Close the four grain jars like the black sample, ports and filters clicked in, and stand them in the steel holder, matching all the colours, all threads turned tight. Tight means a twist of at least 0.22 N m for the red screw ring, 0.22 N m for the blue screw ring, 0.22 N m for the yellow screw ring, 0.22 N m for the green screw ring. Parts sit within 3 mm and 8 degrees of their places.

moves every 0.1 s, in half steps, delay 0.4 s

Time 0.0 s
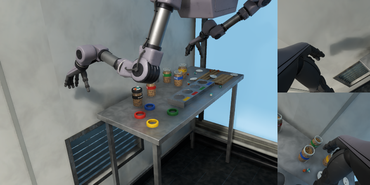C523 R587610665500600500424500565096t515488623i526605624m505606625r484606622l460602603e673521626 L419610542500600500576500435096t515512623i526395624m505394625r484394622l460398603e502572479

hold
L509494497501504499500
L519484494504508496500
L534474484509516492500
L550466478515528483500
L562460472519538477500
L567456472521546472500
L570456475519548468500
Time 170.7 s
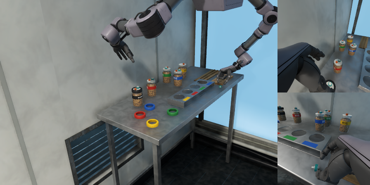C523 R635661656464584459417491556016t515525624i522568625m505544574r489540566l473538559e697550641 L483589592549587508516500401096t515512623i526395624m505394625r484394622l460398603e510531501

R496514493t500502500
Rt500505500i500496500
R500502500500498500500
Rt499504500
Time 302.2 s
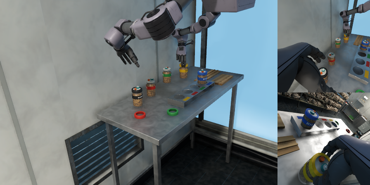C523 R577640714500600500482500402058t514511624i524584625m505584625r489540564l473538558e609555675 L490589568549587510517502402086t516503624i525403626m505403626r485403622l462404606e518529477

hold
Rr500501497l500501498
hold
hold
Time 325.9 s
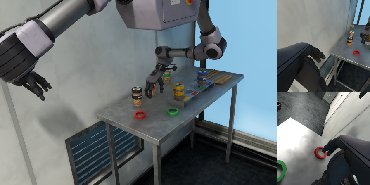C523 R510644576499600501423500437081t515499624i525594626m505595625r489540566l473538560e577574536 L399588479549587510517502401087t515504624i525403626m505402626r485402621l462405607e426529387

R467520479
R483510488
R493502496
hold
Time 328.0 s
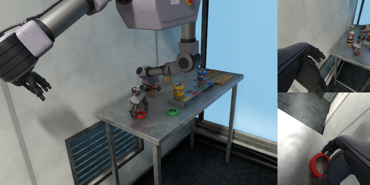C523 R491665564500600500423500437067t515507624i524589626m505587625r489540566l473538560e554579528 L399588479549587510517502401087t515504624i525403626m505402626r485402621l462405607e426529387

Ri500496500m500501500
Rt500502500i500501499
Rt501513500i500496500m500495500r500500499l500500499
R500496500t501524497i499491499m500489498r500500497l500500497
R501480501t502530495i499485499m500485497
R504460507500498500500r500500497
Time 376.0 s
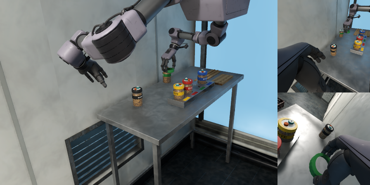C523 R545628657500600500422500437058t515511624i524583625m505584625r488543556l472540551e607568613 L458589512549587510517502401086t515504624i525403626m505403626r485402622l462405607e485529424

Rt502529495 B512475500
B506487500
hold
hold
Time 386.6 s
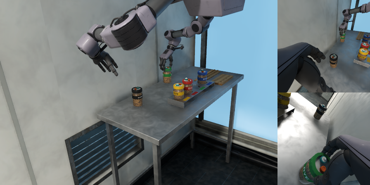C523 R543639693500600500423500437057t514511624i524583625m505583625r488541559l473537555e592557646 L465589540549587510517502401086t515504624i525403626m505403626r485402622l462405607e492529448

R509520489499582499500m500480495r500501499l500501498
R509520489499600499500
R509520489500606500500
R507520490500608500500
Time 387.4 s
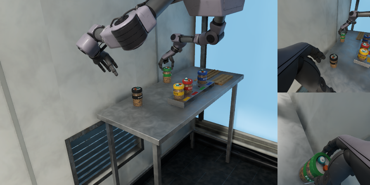C523 R543640693500600501403500524057t513511624i524583625m505584625r488543556l472539551e612574624 L465589540549587510517502401086t515504624i525403626m505403626r485402622l462405607e492529448

R506520489499604499500
R506520489499606499500
R506520489500606497500
R505520490500608497500
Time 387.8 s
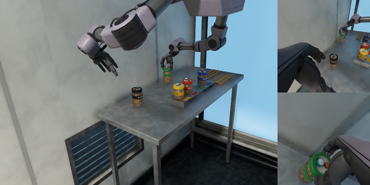C523 R543640693500600500448500585057t513511624i524584625m505584625r488543556l472540551e606577610 L465589540549587510517502401086t515504624i525403626m505403626r485402622l462405607e492529448

R505520490499596499500
R505518490497586497500
R502510493497556497500
R497500497t504535492i499481498m500483497
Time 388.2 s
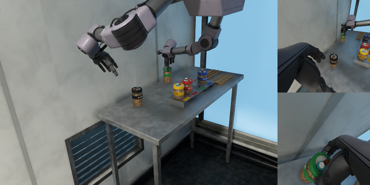C523 R543640693499600501520500598057t513511624i524583625m505584625r488543556l472540551e592575608 L465589540549587510517502401086t515504624i525403626m505403626r485402622l462405607e492529448

R499498499t502515499i499492500m500492499
Rt500499500i500499500m500499500
Ri500501500m500500499
Rm500501500
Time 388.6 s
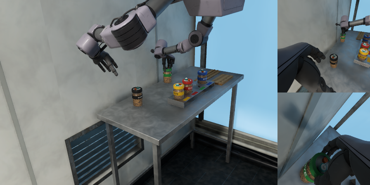C523 R543640693500600500558500581058t513511624i524584625m505584625r488543556l472540551e582570614 L465589540549587510517502401086t515504624i525403626m505403626r485402622l462405607e492529448

Rt500501500i500501500
R500498500t500499500i500502500m500502500
Rt501495500i501506500m500506500r500499502l500499502
R500500500t502492500i501507500m500507500r500499505l500499504
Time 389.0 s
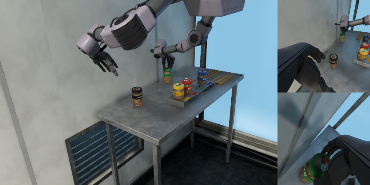C523 R543640693500600500558500581062t513508624i524585625m505586625r488543556l472540551e582570614 L465589540549587510517502401086t515504624i525403626m505403626r485402622l462405607e492529448

Rt502495500i500504500m500505500r500498508l500499504
Rt501499500r500498506l500499505
R500500500500476500500t501498500i500503500m500503500r500499505l500499504
R500500500500446500500i500502500m500502500l500499504
R503502497500418500500i500501500m500501500r500500502
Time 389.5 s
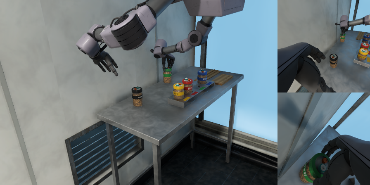C523 R543639693500600500558500581074t514503624i525592625m505592625r488542559l473539554e582570614 L465589540549587510517502401086t515504624i525403626m505403626r485402622l462405607e492529448

R501500499500402500500m500499500
R503500500501394501500
R501498501501392501500
R501498501500392503500
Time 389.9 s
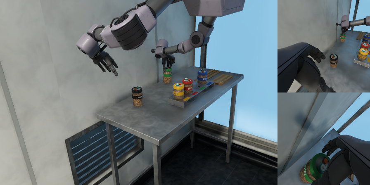C523 R543639693500600499536500593079t515500624i525594625m505594625r489540565l473538559e589574610 L465589540549587510517502401086t515504624i525403626m505403626r485402622l462405607e492529448

R500498503500394503500
R501498501500392503500
R500498500499390501500
R499496501499392501500
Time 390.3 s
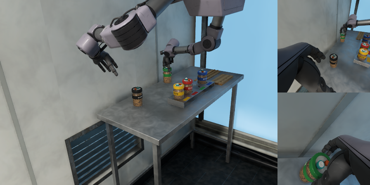C523 R543640693501600500462501593079t515500624i525593625m505593625r489540566l473538560e604577609 L465589540549587510517502401086t515504624i525403626m505403626r485402622l462405607e492529448

R497498503499392501500
R499498501499392501500
R499496501499392501500t500502500i500499500m500499500
R499496501497402500500t500506500i500496500m500495500
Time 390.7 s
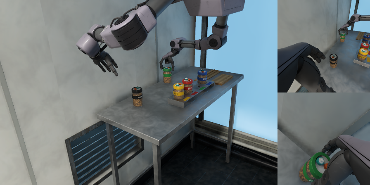C523 R543640693501600500408501539079t515500624i525593625m505593625r489540566l473538560e612574623 L465589540549587510517502401086t515504624i525403626m505403626r485402622l462405607e492529448

R499496501497418500500t500506500i500495500m500495500
R497498497496446501500t500506500i500495500m500495500
R500496497497478500500t500506500i500495500m500495500
Rt500505500i500495500m500495500
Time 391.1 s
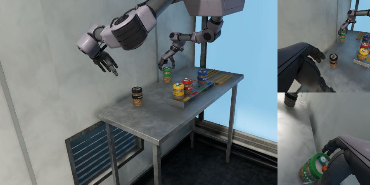C523 R543639693500600502407501464077t515501624i525593625m505593625r489540566l473538560e601564640 L465589540549587510517502401086t515504624i525403626m505403626r485402622l462405607e492529448

Rt500505500i500495500m500495500
Rt500500501i500499500m500495500
Rt501513500i500495500r500500499l500500499
Rt502529496i499487499m500489498r500500497l500500497
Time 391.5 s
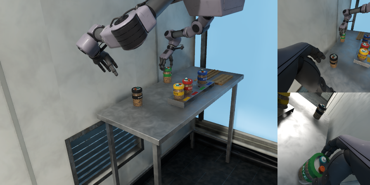C523 R543639693500600501423500437063t515508624i524586625m505586625r489540566l473538560e592558646 L465589540549587510517502401086t515504624i525403626m505403626r485402622l462405607e492529448

Rt503543490i498480498m500482496
Rt503541489m500481495r500500497
Rt504541489i498478497m500479495r500500497l500500498
Rl500500498
R500506497i498477497r500500497l500500498
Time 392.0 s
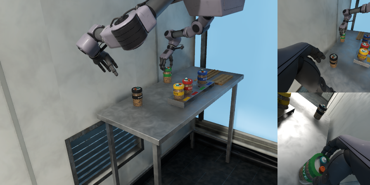C523 R543639693500600500423500437059t515511625i524584625m505584625r489540564l473538558e592558646 L465589540549587510517502401086t515504624i525403626m505403626r485402622l462405607e492529448

R503512494r500501497l500500498
R504516493
R506520492500502500500r500501498l500501498
R507522490499524499500
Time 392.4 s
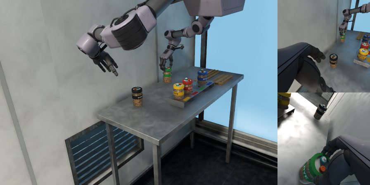C523 R543639693500600500423500437057t514512625i524584625m505584625r489540561l473538555e592558646 L465589540549587510517502401086t515504624i525403626m505403626r485402622l462405607e492529448

R507522490499554499500i498478497r500501498l500501498
R507522490499582499500
R507522490500600500500
R509522489500606500500t504541489r500501499l500501499
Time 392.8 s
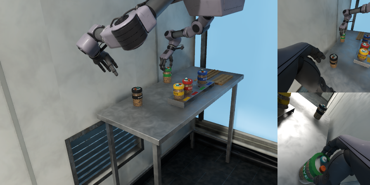C523 R543639693499600500421500438057t514512624i524584625m505583625r488541558l473538553e595560644 L465589540549587510517502401086t515504624i525403626m505403626r485402622l462405607e492529448

R509522489499608499500
R507522490499610499500
R507520490499608499500
R507520490499606499500
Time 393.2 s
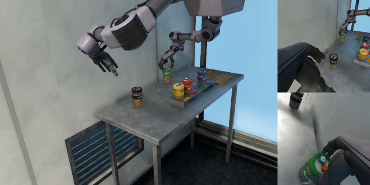C523 R543640693500600501400500493057t514511624i524584625m505583625r488542556l473539551e611571629 L465589540549587510517502401086t515504624i525403626m505403626r485402622l462405607e492529448

R507520490500606497500
R507520490500604497500
R506522489500606497500
R505522490499606499500
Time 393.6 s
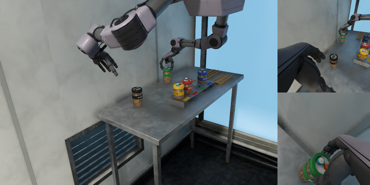C523 R543640693499600500425500566057t513512624i524584625m505583625r488543555l472540551e609577613 L465589540549587510517502401086t515504624i525403626m505403626r485402622l462405607e492529448

R506520489499608499500
R506520489497602497500
R505520490497586497500
R504512493497556497500
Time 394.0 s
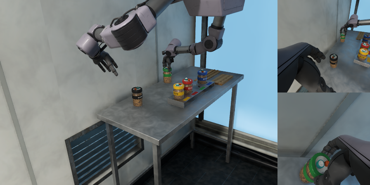C523 R543640693499600500490499599057t513511624i524584625m505583625r488543555l472540551e597576607 L465589540549587510517502401086t515504624i525403626m505403626r485402622l462405607e492529448

R500500497t504538491i498481498m500482496
R499498499499506499500t502517498i499491500m500491499
Rt500499500i500499500m500499500
Ri500501500m500500499
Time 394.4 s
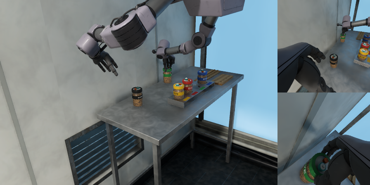C523 R543640693499600501554500584057t513511624i524584625m505583625r488543555l472540551e583571613 L465589540549587510517502401086t515504624i525403626m505403626r485402622l462405607e492529448

Rm500501500
Rt500501500i500501500
Rt500499500i500502500m500502500
Rt501495500i501506500m500505500r500499502l500499501
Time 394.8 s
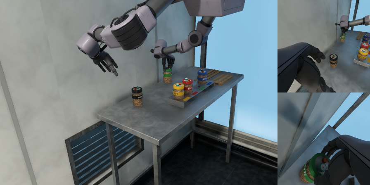C523 R543640693500600500558500581060t513509624i524585625m505584625r488543555l472540551e582570614 L465589540549587510517502401086t515504624i525403626m505403626r485402622l462405607e492529448

Rt502492500i501507500m500508500r500499505l500499504
Rt502495500i500504500m500505500r500498508l501498505
Rr500498507l500498505
R500500500500478500500t500498500i500503500m500503500r500499505l500499505
R500500500500448500500t500498500i500502500m500502500r500500503
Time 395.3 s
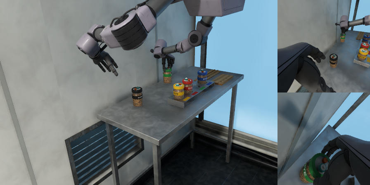C523 R543640693500600500558500581071t514504624i525591625m505590625r488542557l473539552e582570614 L465589540549587510517502401086t515504624i525403626m505403626r485402622l462405607e492529448

R504502499500422500500i500501500m500501500r500500502
R503502500500406500500i500499500m500499500
R503500500500394500500
R501498501501394501500
